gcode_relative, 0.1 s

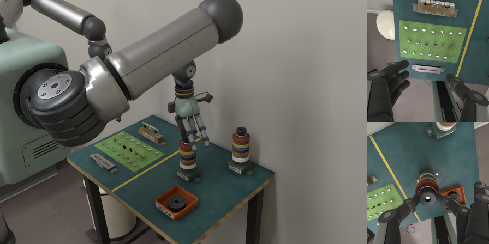R 518 -93 919, 0 -1 -100, -31 -95 1, 26, tips 0 -23 144, 23 92 138, 0 21 146, -23 92 138. L 435 209 935, -1 0 -100, 0 -100 0, 74, tips 0 46 145, 23 -46 146, 0 -45 147, -23 -45 146. Base. Camera -189 -775 1530, 62 61 -50, 68 -73 -5

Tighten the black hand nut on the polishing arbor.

T1 G91 G1 X0.1 Y0.2 Z0.4 A0.0 B-0.1 C-11.8 S11.4
T1 M100 (index) 0.0 -2.3 1.6
T1 M100 (middle) 0.0 1.1 0.1
T1 M100 (ring) 0.0 -2.2 1.0
T2 G91 G1 X0.0 Y0.0 Z0.0 A0.0 B0.0 C0.0 S74.2
